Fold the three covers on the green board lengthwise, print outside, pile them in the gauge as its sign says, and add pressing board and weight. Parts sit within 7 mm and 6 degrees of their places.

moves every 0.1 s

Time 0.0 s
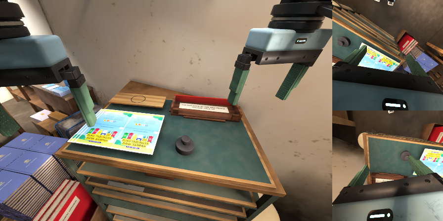C535 R546535311500600500402500482110e610493270 L450535290500600500402500482110e386504254 E490535

hold
R500498500e499495497 L500498500e500502503
R500492499e497485492 L500492499e500504507
R500484499501500500500e496475489 L500485499e501500509
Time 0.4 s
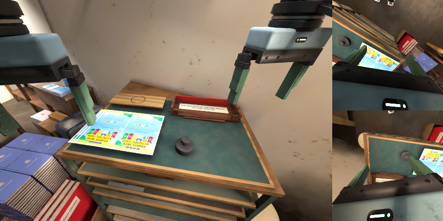C535 R546535311500600500402500482110e609492269 L450535291500600500402500482110e386506255 E490535

R500477499e495469488 L500478499501500500500e502494508
R500472499e494466488 L500473499e504490507
R500472499e494467489 L500472500e505487505
R500474500501500500500e495470491 L500474500e505484503
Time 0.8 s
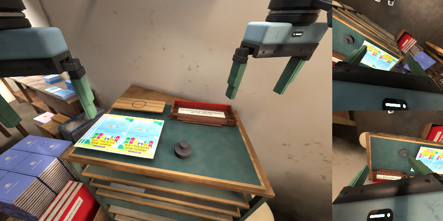C535 R546533314500600501402501482110e606489267 L450533294500600501402500482110e387513262 E490535

R500477500e496472492 L500477499501500501500e504483501
R500478500e496473493 L500478499e503483500
R500479499e496473493 L501479499e503483499
R500479499e497473493 L500480500e503483498
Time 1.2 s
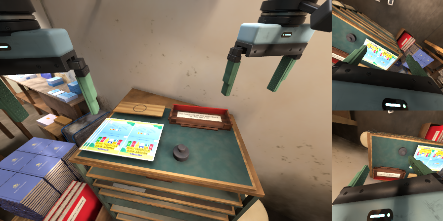C535 R545534318500600502402501482110e603487268 L449534298499600502402499482110e387516266 E490535

R500479500e496473493 L500479500e503483497
R500480500e496473493 L500479500e503483496
R500481500e495473493 L500480500e504484495
R500483501e494474494 L500483501e504484493
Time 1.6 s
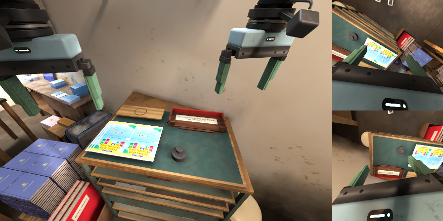C535 R544536326500600502402501482110e600487273 L448537305499600502402500482110e388520272 E490535

R500490503499500500500e493477496 L499490502499500500500e503485491
R499498503e494487500 L499499503498500499500e502493495
R499503503499500500500 L499504503
R500504502 L500504502499500500500
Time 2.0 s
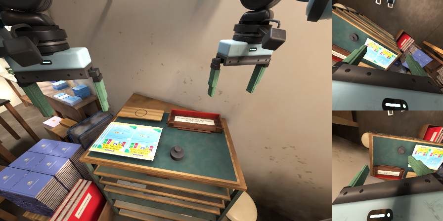C535 R542542332501600499402500482110e597486277 L447542311500600500402500482110e387522275 E490535

hold
hold
hold
B501502496
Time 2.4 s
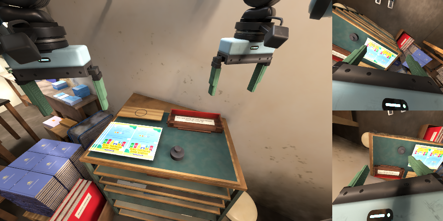C535 R542541332500600500402500482110e597486277 L447541311500600500402500482110e388522275 E490535

B505506487
B510511473
B515516460
B519521448
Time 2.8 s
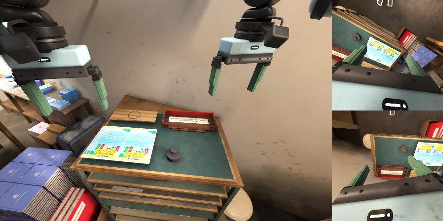C535 R542541332500600500402500482110e597486278 L447541311500600500402500482110e388522272 E490535

B522525439
B525527432
B527529427
B528530424
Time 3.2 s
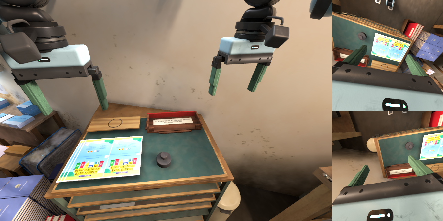C535 R542541331500600500402500482110e597486279 L447541311500600500402500482110e388522271 E490535

B529530424
B528529427
B525527433
B522524440
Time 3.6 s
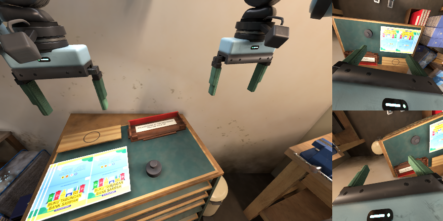C535 R543541331500600500402500482110e598486278 L447541311500600500402500482110e388521271 E490535

B518520450
B514515461
B509510474
B504505487
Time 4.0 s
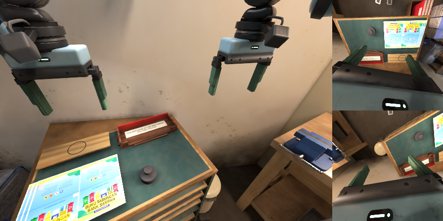C535 R542541331500600500402500482110e597486277 L447541311500600500402500482110e388521274 E490535

hold
hold
hold
hold
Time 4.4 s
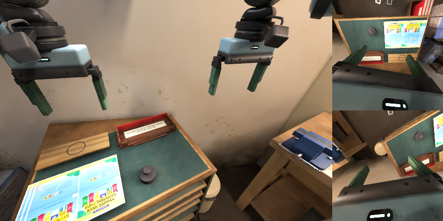C535 R542541331500600500402500482110e597486277 L447541311500600500402500482110e388522275 E490535

hold
hold
hold
hold
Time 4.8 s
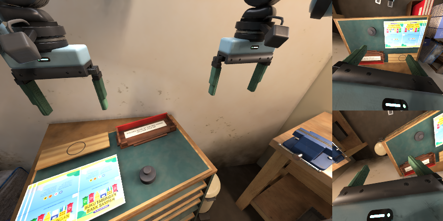C535 R542541331500600500402500482110e597486277 L447541311500600500402500482110e388522275 E490535

R500500500 E512503
E538509
E569516
E588520
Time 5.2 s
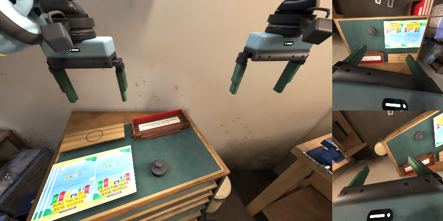C537 R560540322500600500400500499110e604485259 L462540319500600500400500500110e397521293 E500538

E585520
E560514
hold
hold
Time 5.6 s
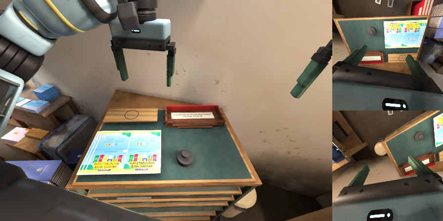C541 R581539304500600500403500524110e608484232 L485539325500600500403500525110e417519317 E514541

hold
hold
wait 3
L500501500
L499502501500502499500
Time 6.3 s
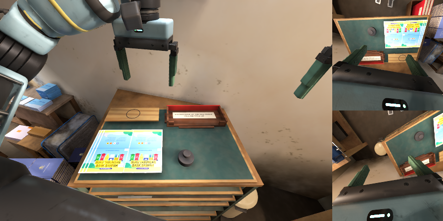C541 R582539304500600500403500525110e608484231 L486539325500600500403500526110e417519318 E515541

L498504502500505499500
L497506502500507498500
L496508502500509497500
L494509503500512496500
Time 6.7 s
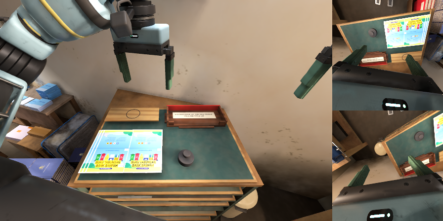C541 R582539304500600500403500525110e608484231 L485542326504600500407503537110e415522318 E515541

L493511504500515495500
L492513505501516494500
L491516505502518494500
L490516504503520494500e481522498
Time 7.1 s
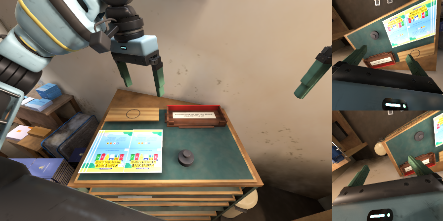C541 R582539304500600500403500525110e608484231 L481548328512599500420510560110e408529318 E515541

L488517504504521494500e481524497
L487518504505522494500e479525495
L486519504506523494500e477524493
L485519503507524494500e476523490
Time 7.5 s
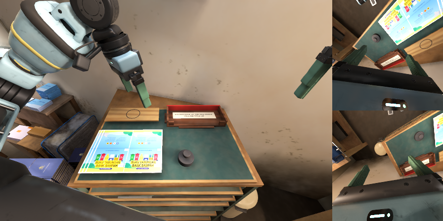C541 R582539304500600500403500525110e608484231 L475556330522598502446510583110e399540315 E515541

L484519502509524495500e475522488
L483517501510524496500e475519486
L483519501511524497500e476520485
L483517500512525498500e476517483
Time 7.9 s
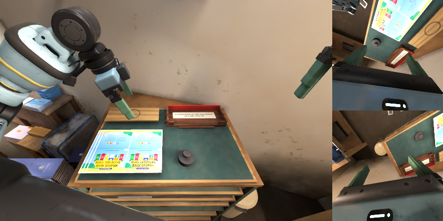C541 R582539304500600500403500525110e608484231 L468563330529595508479498598110e388549309 E515541

L482516499513524499500e476515481
L482515498513523500500e477513480
L483514497513523502500e479511481
L484513497513522503500e480508481
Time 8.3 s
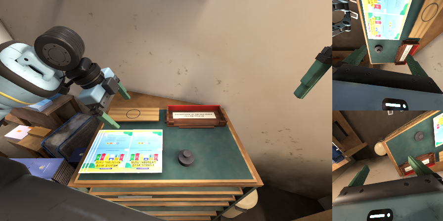C541 R582539304500600500403500525110e608484231 L461570330533593516514479597110e378554301 E515541

L484512497513521504500e481506481
L485510496513520504500e483504481
L486509495512519505500e485503482
L488508495510517505500e487501484
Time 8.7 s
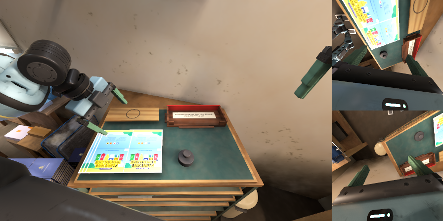C541 R581538304500600500403500525110e608484231 L454574328532592524542464583110e371556293 E515541

L490506496509516505500e489499486
L491506496508514505500e492499488
L492504496507511505500
L494503497506509504500
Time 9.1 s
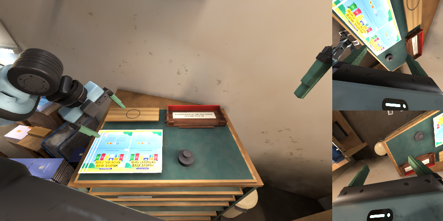C541 R582539304500600500403500525110e608484231 L451576326531591528560459569110e366556287 E515541

L496502497504507503500
L497502498503505502500
hold
hold
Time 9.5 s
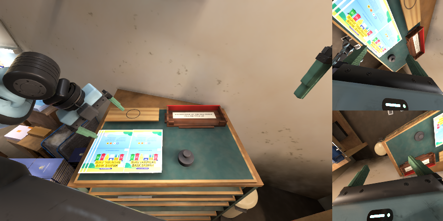C541 R582539304500600500403500525110e608484231 L450577326530591530565457563110e365555285 E515541

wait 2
R503500499
R510499497501500500500
R518499494502500500500e508502487
R525500491503500500500e510503481
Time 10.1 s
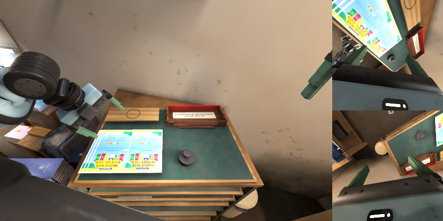C541 R586539302500600501403500525110e610485228 L450577326530590530565457563110e365555285 E515541

R531500488504500499500e513505475
R536502485505500499500e517509471
R539504482506499500500e519512466
R540509479505497501500e520517465
